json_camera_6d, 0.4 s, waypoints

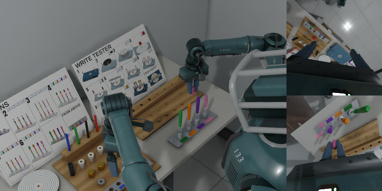R 204 -24 1672, 3 74 67, -89 33 -31, 16. L -65 181 1195, 4 74 67, -27 65 -71, 110. Base. Camera 2134, -4 -74 -67
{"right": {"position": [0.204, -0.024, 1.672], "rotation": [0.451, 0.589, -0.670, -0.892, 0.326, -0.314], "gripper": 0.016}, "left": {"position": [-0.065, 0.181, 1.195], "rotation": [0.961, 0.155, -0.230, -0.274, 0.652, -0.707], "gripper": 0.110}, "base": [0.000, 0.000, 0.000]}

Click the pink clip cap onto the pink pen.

{"right": {"position": [0.263, -0.036, 1.669], "rotation": [0.676, 0.476, -0.563, -0.736, 0.472, -0.485], "gripper": 0.000}, "left": {"position": [-0.065, 0.181, 1.194], "rotation": [0.961, 0.156, -0.229, -0.274, 0.652, -0.707], "gripper": 0.110}, "base": [0.000, 0.000, 0.000]}
